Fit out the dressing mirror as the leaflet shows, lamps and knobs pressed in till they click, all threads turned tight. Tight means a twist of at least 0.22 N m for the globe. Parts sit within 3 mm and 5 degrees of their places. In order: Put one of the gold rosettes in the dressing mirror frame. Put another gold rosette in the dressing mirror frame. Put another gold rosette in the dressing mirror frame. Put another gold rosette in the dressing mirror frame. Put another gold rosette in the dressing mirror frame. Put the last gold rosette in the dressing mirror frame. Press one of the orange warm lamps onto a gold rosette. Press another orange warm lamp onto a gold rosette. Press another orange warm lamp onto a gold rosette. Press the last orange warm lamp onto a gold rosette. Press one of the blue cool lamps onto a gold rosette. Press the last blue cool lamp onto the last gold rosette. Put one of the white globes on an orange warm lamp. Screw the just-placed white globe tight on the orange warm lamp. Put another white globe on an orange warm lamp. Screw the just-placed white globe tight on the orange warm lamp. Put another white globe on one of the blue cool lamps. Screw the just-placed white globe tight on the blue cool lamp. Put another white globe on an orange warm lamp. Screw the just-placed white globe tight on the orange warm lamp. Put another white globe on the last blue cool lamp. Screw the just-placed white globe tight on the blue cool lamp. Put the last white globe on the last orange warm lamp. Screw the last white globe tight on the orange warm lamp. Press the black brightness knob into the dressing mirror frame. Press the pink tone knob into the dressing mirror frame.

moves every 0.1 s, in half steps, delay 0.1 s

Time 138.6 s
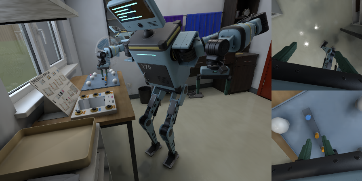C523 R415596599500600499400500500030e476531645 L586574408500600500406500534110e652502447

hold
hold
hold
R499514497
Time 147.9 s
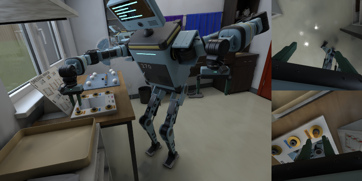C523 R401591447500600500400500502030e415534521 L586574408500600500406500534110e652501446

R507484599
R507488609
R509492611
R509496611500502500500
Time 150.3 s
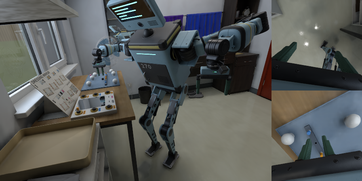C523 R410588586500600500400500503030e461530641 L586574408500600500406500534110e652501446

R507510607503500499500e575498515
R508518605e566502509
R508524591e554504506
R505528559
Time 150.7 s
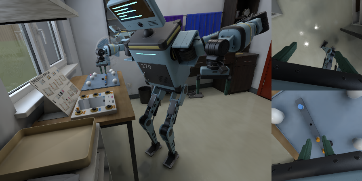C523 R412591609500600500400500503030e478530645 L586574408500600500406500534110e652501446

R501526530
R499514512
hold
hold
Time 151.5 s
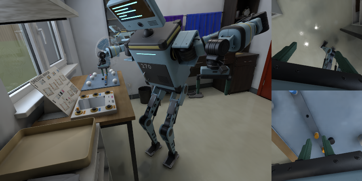C523 R412600615500600500400500503030e482531645 L586574408500600500406500534110e652501446

R501540498
R500528500
R500514500
hold
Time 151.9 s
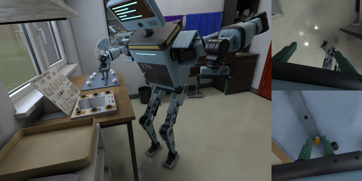C523 R413607615500600500400500504030e481534645 L586574408500600500406500534110e652501446

hold
R500500500500500500470
hold
hold
hold
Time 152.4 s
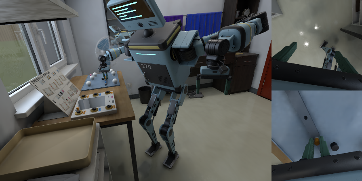C523 R412608615500600500400500504013e480534645 L586574408500600500406500534110e652501446

hold
hold
R500478500
R500456493e504494501
R500440471e497490501
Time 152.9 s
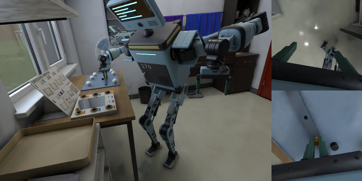C523 R412604615500600500400500503012e481533645 L586574408500600500406500534110e652501446

R497438444e483492500
R499450417500498500500
R499464400
R500480391e429498490
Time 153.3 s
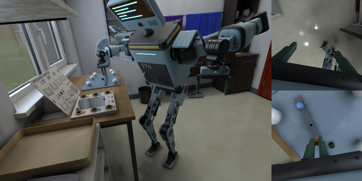C523 R412593604500600501400500503012e477531645 L586574408500600500406500534110e652501446

R501490389497500501500e424504484
R505496387497498501500e415504475
R508500389e410502469
R508498386e400502458
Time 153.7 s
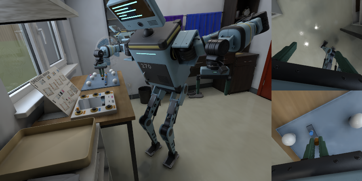C523 R413590580500600500400500502012e460531641 L586574408500600500406500534110e652501446

R510502388498498499500
R512502387
R517502388497498501500
R517500390
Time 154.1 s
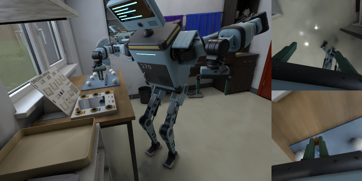C523 R416590556500600501400500501012e438531629 L586574408500600500406500534110e652501446

R518500389
R520502390498498499500
R523502389e425492395
R524500391e436492385
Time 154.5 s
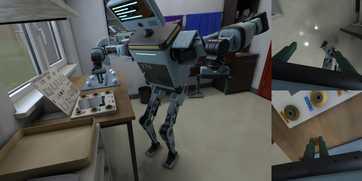C523 R420590533500600501400500500012e419531609 L586574408500600500406500534110e652501446

R526498392e446496380
R531502392498498499500e458502381
R531502392e468496381
R532502393498498499500
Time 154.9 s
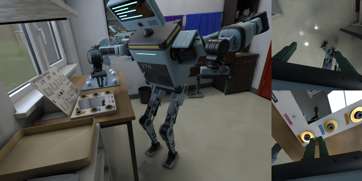C523 R426590509500600501400500499012e407530583 L586574408500600500406500534110e652501446

R535500393
R537500394498498499500
R537502397
R539502398
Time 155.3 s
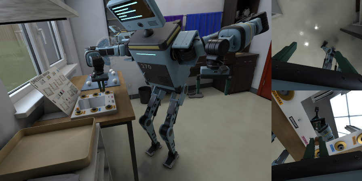C523 R433590486500600501400500498012e405531557 L586574408500600500406500534110e652501446

R542504397499498502500
R542506400e529500398
R540508406498498499500e534500405
R532512429
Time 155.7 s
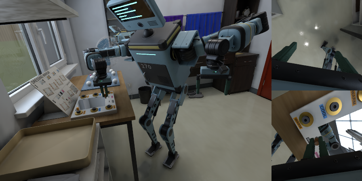C523 R442591464500600501400500497012e410532533 L586574408500600500406500534110e652501446

R522516454
R508508478
R502504494
hold
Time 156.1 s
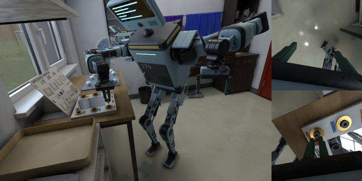C523 R447593453500600500400500496012e415533522 L586574408500600500406500534110e652501446

hold
hold
R500504500
R500508500
R499512502
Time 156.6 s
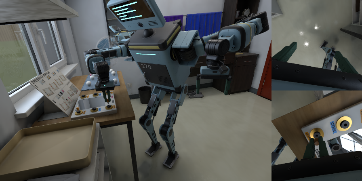C523 R447594453500600500400500496012e415533522 L586574408500600500406500534110e652501446

R499512502
R500512500
R500510500
R500510500
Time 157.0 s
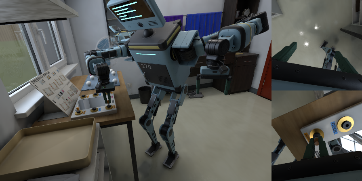C523 R447596453500600500400500496012e415534522 L586574408500600500406500534110e652501446

R500512500
R500512500
R500512500
R500512500
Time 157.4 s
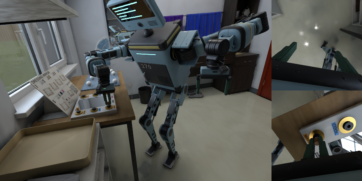C523 R447599453500600500400500496012e415536522 L586574408500600500406500534110e652501446

R500514500
R500518500
R500524500
R500528500
R498500499
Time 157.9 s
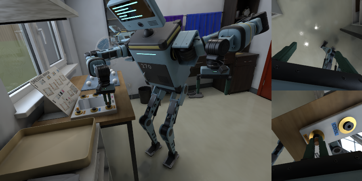C523 R447599453500600500400500496012e415536522 L586574409500600500406500534110e652501446

hold
hold
hold
hold
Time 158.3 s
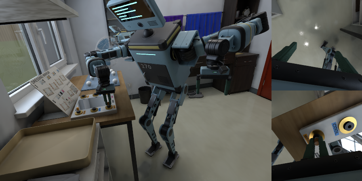C523 R447599453500600501400500496012e415536522 L586574408500600500406500534110e652501446

hold
R500496500
R500494500
hold
hold
R500500500500500500500
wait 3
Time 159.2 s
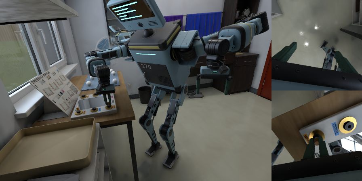C523 R447599453500600501400500496012e415536522 L586574408500600500406500534110e652501446

R500498500500500500518
R500496500
R500494500
hold
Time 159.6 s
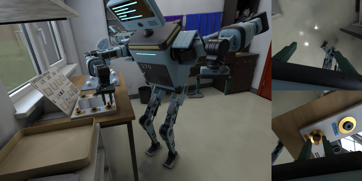C523 R447598453500600501400500496030e415536522 L586574408500600500406500534110e652501446

hold
hold
R500494500
R500480500
R496468509
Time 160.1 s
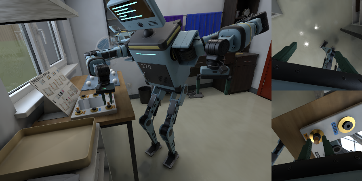C523 R447597453500600501400500496030e415536522 L586574408500600500406500534110e652501446

R488466528499502502500
R476470552
R467480577500504500500
R461486592501506498500
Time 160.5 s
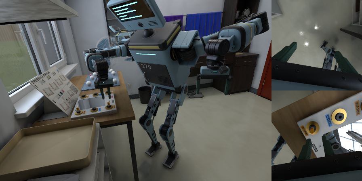C523 R444590461499600500400499497030e412532528 L586574408500600500406500534110e652501446

R460490601500508500500
R462494600500508500500e479490607
R462498600500510500500
R464498602502510501500
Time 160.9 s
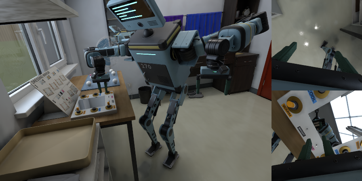C523 R435589482500600499400500503030e405531550 L586574408500600500406500534110e652501446

R464500604503510499500
R466500605503510499500
R468500602500508500500
R470500603500508500500
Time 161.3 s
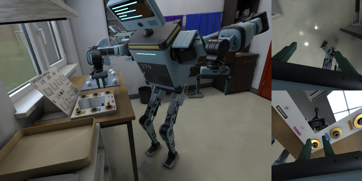C523 R427589508500600500401500511030e407531582 L586574408500600500406500534110e652501446

R472498604502510501500
R473498606502510501500
R473500606502510501500
R475500607503510499500
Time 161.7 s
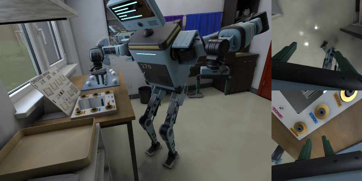C523 R421589530500600499402500518030e418531607 L586574408500600500406500534110e652501446

R477500608503510499500
R478498606502508501500e586504591
R479498607502508501500e591508582
R481498608502510501500e595508573
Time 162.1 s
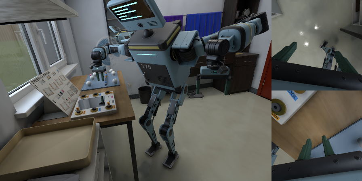C523 R417589550500600500403500524030e431531623 L586574408500600500406500534110e652502447

R482498607500510500500e596502561
R485500606501510498500e595500553
R488500609503510499500e589504540
R488498609502510501500
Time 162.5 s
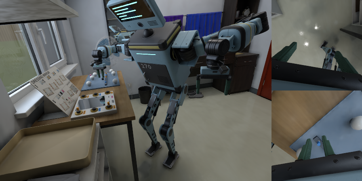C523 R413589573500600499405501531030e451532637 L586574408500600500406500534110e652501446

R490498610502510501500
R491498608503510499500e571498520
R493500609503510499500e566502514 Le499496497
R493502609502508501500e559498509
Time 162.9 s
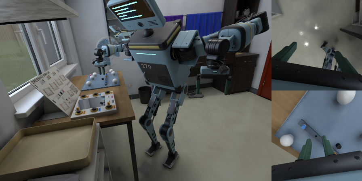C523 R410588596500600500408500538030e469532644 L586573408499600500406499534110e652501446

R498504608500508500500e554502506
R498506605500508500500e545498505
R497514603503506499500e537500503
R499520589503504499500e523504501
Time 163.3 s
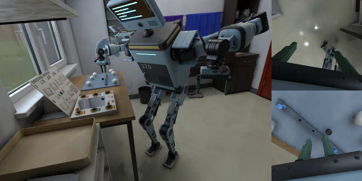C523 R409591622500600500410500544030e483532646 L586574408500600500406500534110e652501446

R501528562e514508500
R502526533500502500500
R499514512
hold
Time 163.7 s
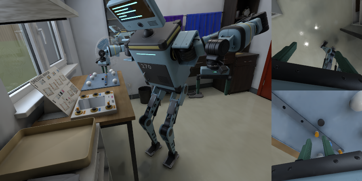C523 R410596631500600500411500545030e484533646 L586574408500600500406500534110e652501446

hold
hold
hold
R500514500
R500530500
